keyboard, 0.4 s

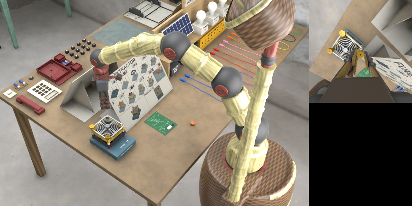R -240 1322 1337, 0 100 0, -9 0 100, 22. Base. Camera 2323, 0 70 71, 100 0 0

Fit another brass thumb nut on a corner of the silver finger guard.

> f8 w1 x12
